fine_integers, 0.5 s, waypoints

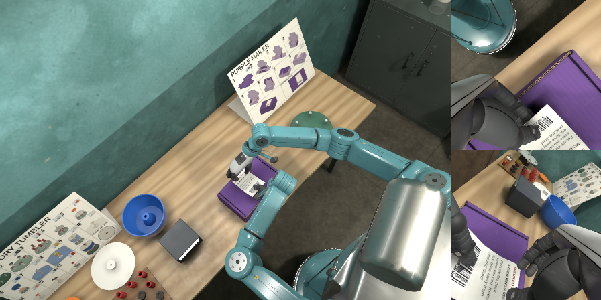R 609 -5 910, 0 0 -100, 33 94 0, 29, tips 15 25 124, 21 69 126, 4 69 125. L 529 -4 899, 83 0 -56, 56 1 83, 0, tips 16 -41 124, 21 -52 126, 5 -52 125. Base. Camera 240 305 2067, 38 -27 -89, -74 -66 -11
60945,-490,90965,5326,30959,-77,2892,1515,2480,12443,2105,6853,12551,419,6891,12529,52940,-378,89856,16176,16439,8635,0,1607,-4063,12414,2122,-5199,12576,451,-5211,12453,0,0,0

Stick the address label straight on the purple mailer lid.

60956,-514,87857,5325,30968,-83,2921,1499,2452,12438,2108,6847,12553,414,6949,12534,52951,-350,89863,16172,16441,8630,33,1740,-4838,12169,2074,-4730,12412,470,-4980,12291,20,-1,0
